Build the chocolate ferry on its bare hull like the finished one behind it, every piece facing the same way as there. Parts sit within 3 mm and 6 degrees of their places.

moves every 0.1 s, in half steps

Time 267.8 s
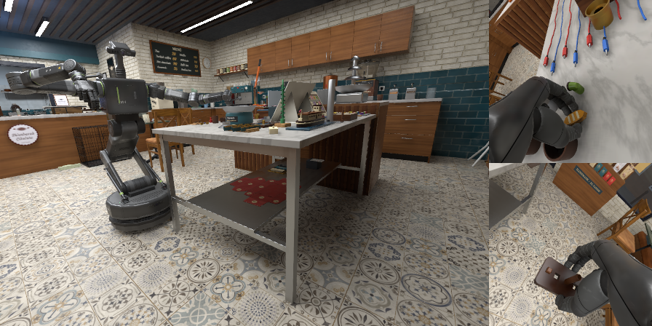C516 R310500521500600500576500435045t515515624i524575626m506576625r490542556l478542551e213465536 L478534710500600501473500404019t515471624i524437625m506438626r490460566l479461560e395490710

Lt500497500i500505500m500505500
Lt500497500i500505500m500506500
Lt499501500i500505500m500501499
Lt500498500i500501500m500502499
Lt500493498i499501499m500503498r500500498l500500499
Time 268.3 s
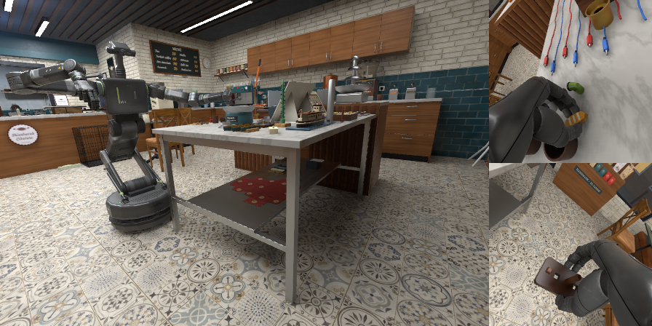C516 R310500521500600500576500435045t515515624i524575626m506576625r490542556l478542551e213465536 L478534710500600501473500404015t515471625i524441626m507441625r490460566l479461560e395490710

Lt501488496i499502498m500505498r500500497l501500497
Lt501488496i499504498
Lt501489497i499505498m499506497r500500497l501499497
Lm499506498r500500497
Ll500500498
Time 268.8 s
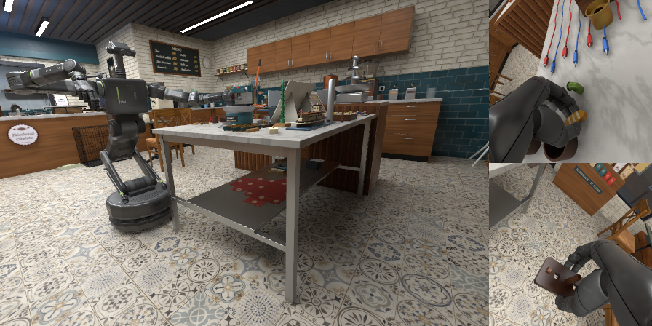C516 R310500521500600500576500435045t515515624i524575626m506576625r490542556l478542551e213465536 L478534710500600501473500404012t516468624i523440625m506441625r491460562l479460556e395490710

Lr500500497l500500498
hold
R499496501 L497496500i500505499r500500497l500499498
R503490508500496500500 L497486500
R509482520500490500500 L499474501r499499498l500499498
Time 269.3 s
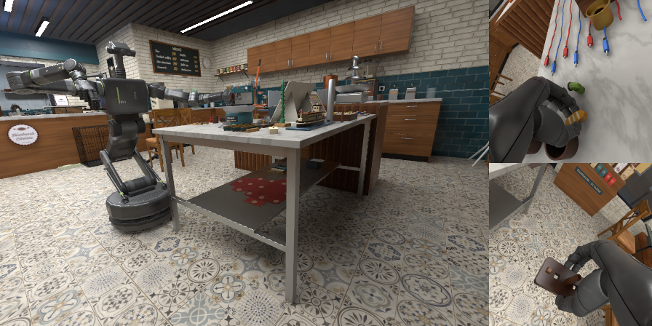C516 R310499522500600500577500436045t515515624i524575626m506576625r490542556l478542551e213465536 L478533710499600501473500404012t516468624i524440625m506441626r491460558l479459553e395490710

R517468537500482500500 L499458501499510499500
R526454551500476500500 L496442499499522499500
R535442565500470500500 L489418495500540500500t500490497r500499499l500499499
R538440570500468500500 L481400485500552500500e488474567
R535446565500470500500 L468392472500560500500e485470570
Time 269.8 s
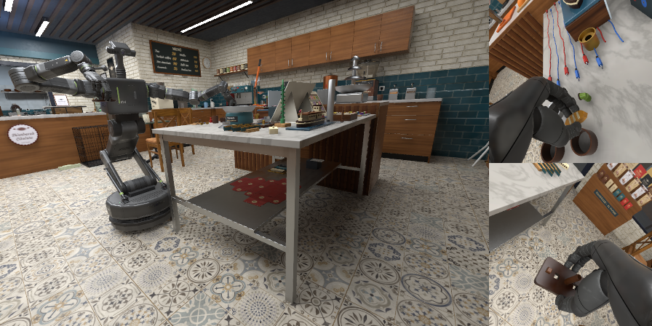C516 R318488537499600499590500456045t515515624i524575626m506576625r490542556l478542551e220462534 L476515708500600500447500415012t515468624i524441625m506441626r490458556l478458551e394486720

R526460553501474499500 L454396458500562500500r500498499e484472562
R517482537501484499500 L440410444500564500500e484480554
R509500520 L430424432500564500500e484484545
R503506508500498500500 L421444423499564501500e485488538
L414458416499566501500e486490531
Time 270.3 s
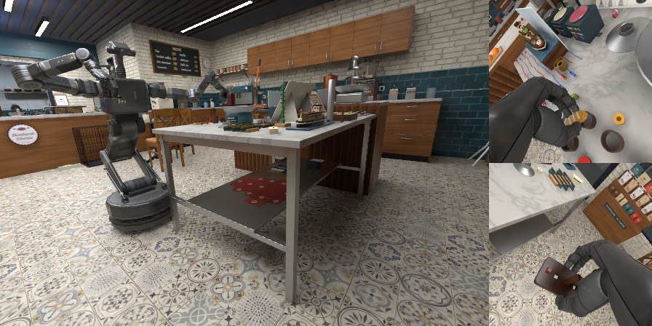C516 R322485543500600500594500465045t515515624i524575626m506576625r490542556l478542551e225460532 L460496692501600501410501456012t515468624i524441625m506441626r490457556l478458551e389481733

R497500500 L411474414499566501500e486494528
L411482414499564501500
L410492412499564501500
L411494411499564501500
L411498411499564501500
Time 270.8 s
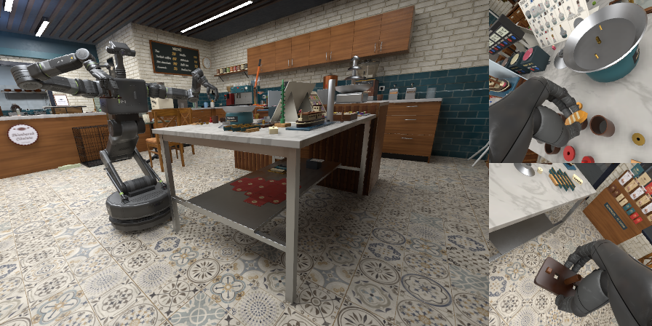C516 R321485543500600500594500465045t515515624i524575626m506576625r490542556l478542551e225460532 L439493670501600501400501510012t515468624i524441625m506441626r490457556l478458551e387480738

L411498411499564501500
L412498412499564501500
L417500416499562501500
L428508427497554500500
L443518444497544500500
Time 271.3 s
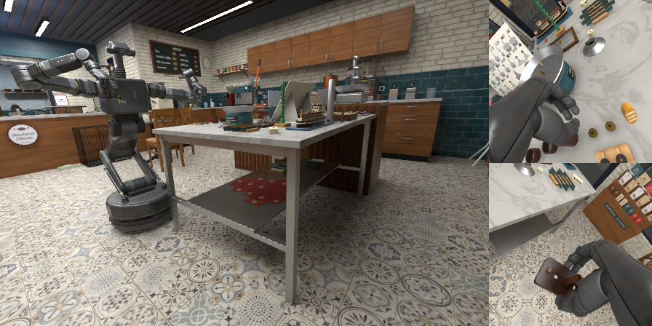C516 R321485543500600500594500465045t515515624i524575626m506576625r490542556l478542551e225460532 L420495650502600500418501557000t516460622i523444624m506446624r490457556l478458551e389484733

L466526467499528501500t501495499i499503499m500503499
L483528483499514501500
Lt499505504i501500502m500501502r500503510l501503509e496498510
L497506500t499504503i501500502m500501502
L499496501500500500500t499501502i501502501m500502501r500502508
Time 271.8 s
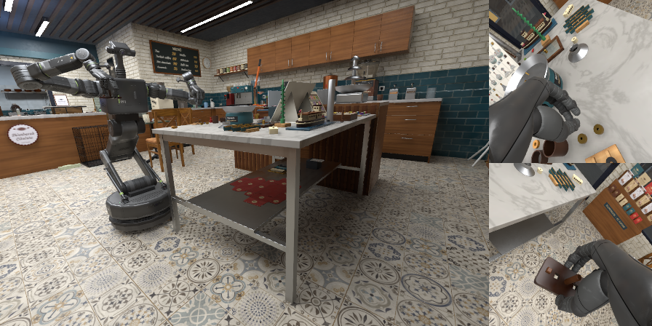C516 R321485543500600500594500465045t515515624i524575626m506576625r490542556l478542551e225460532 L416499646501600500424501565000t515462624i524445626m506448625r490460565l479461559e388485733

Lt500496500i500505500
L499498501t500495500i500504500
Lt500497500i500501500
Lt500506502i501490502m500502498
Lt499523503i499471503m499512481
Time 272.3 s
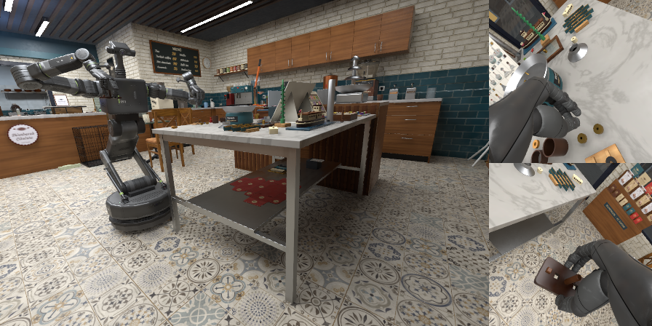C516 R321485543500600500594500465045t515515624i524575626m506576625r490542556l478542551e225460532 L416499646501600500424501565001t515463626i525443627m506451623r490460566l479461560e388485733

Lt498537501i494456500m499512463
Lt501540498i492460496m500505460
Lt501531496i494474495m501496471
Lt501519496i496488496
hold
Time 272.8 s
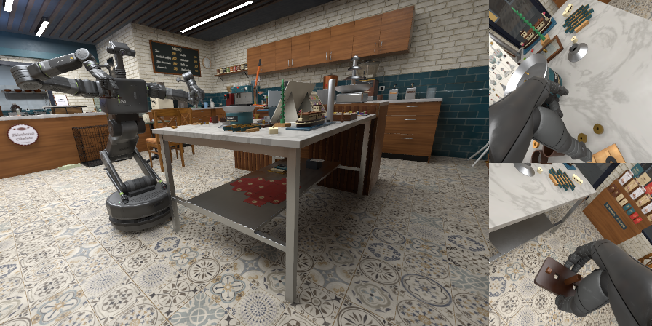C516 R321485543500600500594500465045t515515624i524575626m506576625r490542556l478542551e225460532 L416499646501600500424501565069t515510624i516396624m506457575r490460566l479461560e388485733

Lm500499498
hold
Lt500498501i499501500
L491500494t500489501i499506500
L481504485500502500500t500484501i500510500
L466514467500504500500t500487500i500509499
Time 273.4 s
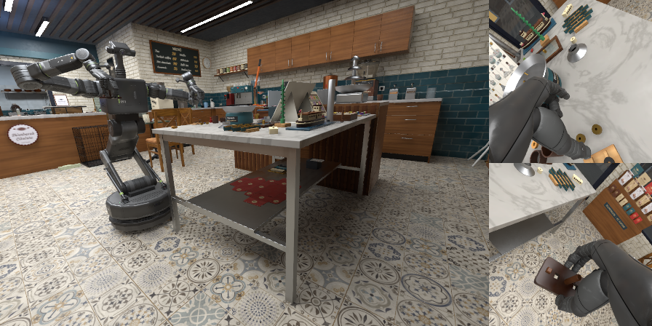C516 R321485543500600500594500465045t515515624i524575626m506576625r490542556l478542551e225460532 L415500645501600500424501565056t515502625i515406626m506457574r490460566l479461560e389486732

L448522447500508500500t500489500i500510500
L431530430500510500500t500488500i500512500
L418536418500510500500t500497500i500503500
L414538414500510500500t500493500i500506500m500500499r500500499l500500498
L411540411500512500500t500497500i500503500m501500500r500500501l500500499
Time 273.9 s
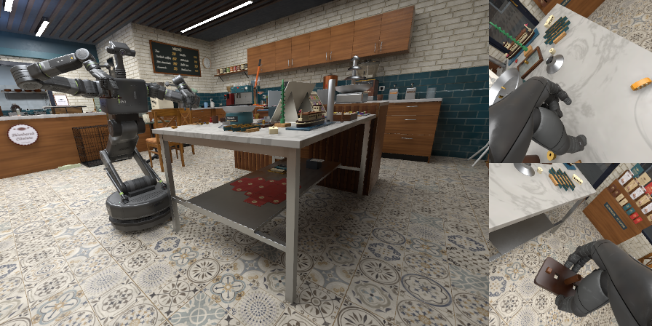C516 R321485543500600500594500465045t515515624i524575626m506576625r490542556l478542551e225460532 L399508627501600500429500571037t515489624i515417625m506457574r490460566l479461560e393495714

L412538412500512500500i500505500
L414540414499510501500t500502500i500501500m500500501r500500501l500500501
L427540426499508501500t500496500i500505500m499500500r500500499
L441546443500508500500t500498500i500501500r500500499e486526442
L461542465500506500500t500497500i500503500
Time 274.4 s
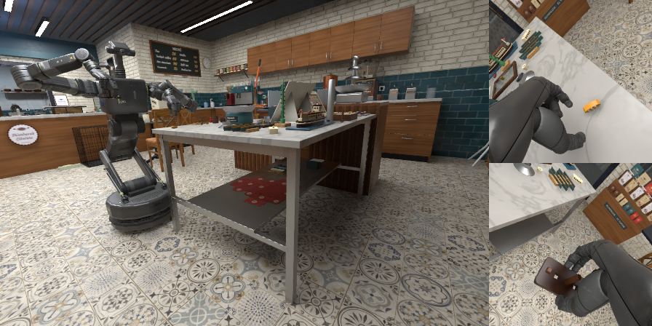C516 R321485543500600500594500465045t515515624i524575626m506576625r490542556l478542551e225460532 L380519607500600500436500576029t515484624i515424626m506457574r490460566l479461560e391504692

L481536485i500499500
L493524496499502501500m501500500
hold
hold
hold
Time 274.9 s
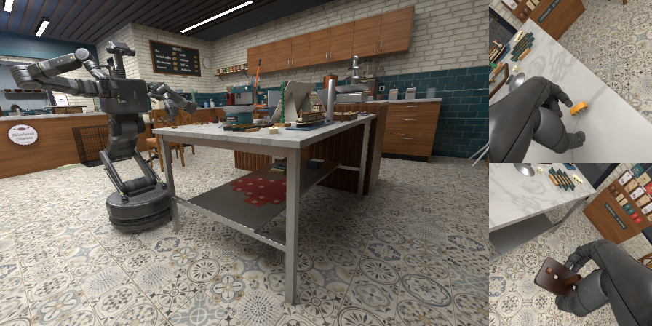C516 R321485543500600500594500465045t515515624i524575626m506576625r490542556l478542551e225460532 L378524604500600500437500578029t515484624i515423626m507457574r490460566l478461560e390506691

L500498503
hold
L501498504
hold
L501498504
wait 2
L501500501
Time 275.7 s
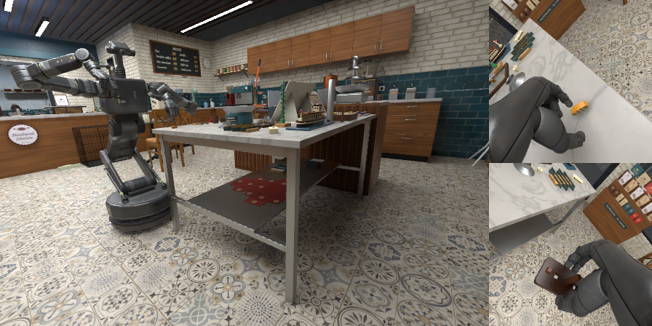C516 R321485543500600500594500465045t515515624i524575626m506576625r490542556l478542551e225460532 L378524605500600500437500578029t515484624i515423626m507457574r490460566l478461560e390506692

L504506501
L508512500500498500500
L507520501
L504524501
L501522501
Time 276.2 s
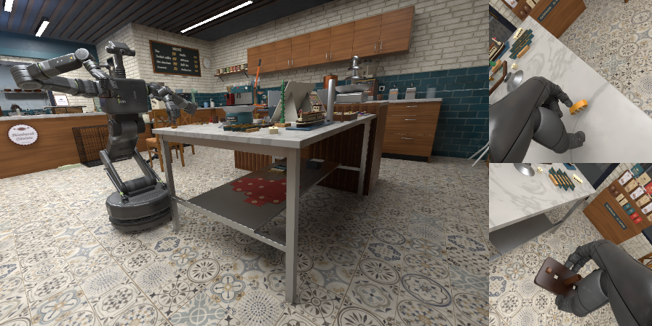C516 R321485543500600500594500465045t515515624i524575626m506576625r490542556l478542551e225460532 L379528604500600500436499577029t515484624i515423626m507457574r490460566l478461560e389508693

L501514501
hold
hold
hold
L499500501
hold
L499502501
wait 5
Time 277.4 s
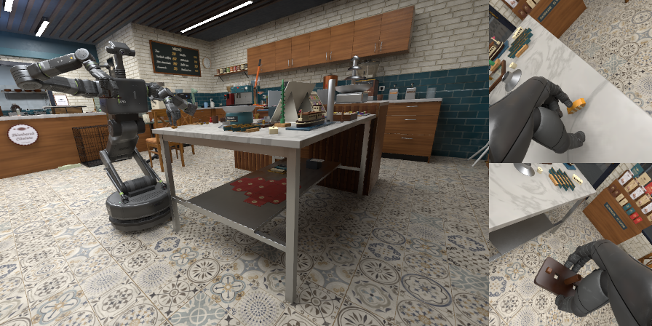C516 R321485543500600500594500465045t515515624i524575626m506576625r490542556l478542551e225460532 L380530604500600500436500577029t515484624i515423625m507457574r490460566l478461560e389509694

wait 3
L501502501500498500500
L503502500
L503502497
L503502497
L503502497
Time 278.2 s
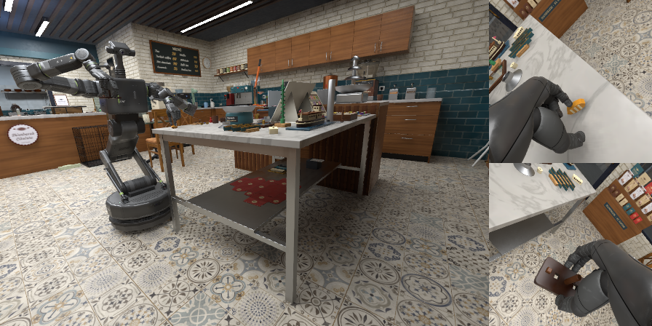C516 R321485543500600500594500465045t515515624i524575626m506576625r490542556l478542551e225460532 L380531603500600499436501577029t515484624i515422625m507457574r490460566l478461560e388509694

L504502499
L504502499
L503504497
L501504499i500502500
L501504499
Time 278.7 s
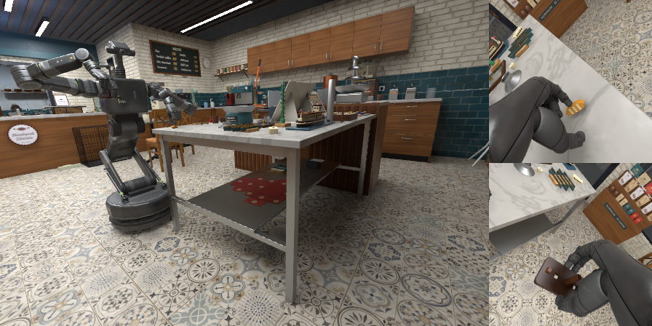C516 R321485543500600500594500465045t515515624i524575626m506576625r490542556l478542551e225460532 L381531602500600500436500577029t515484624i515422625m507457574r490460566l478461560e388509693

L503504500
L503506500
L503506500
Li501502500
L500502503
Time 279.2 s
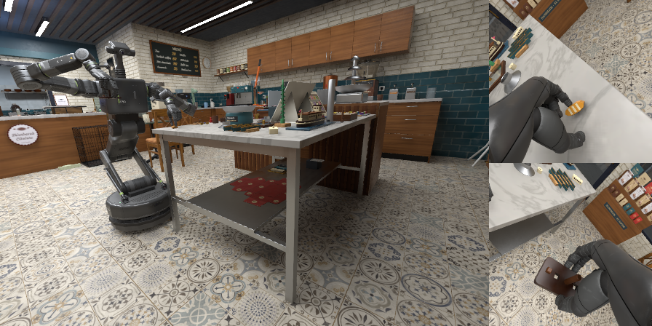C516 R321485543500600500594500465045t515515624i524575626m506576625r490542556l478542551e225460532 L382532601500600499436501577030t515484624i515422625m507457574r490460566l478461560e388509693

L499490504
L500472503i499500500
L499462501i499499500
L499464501
L499474501
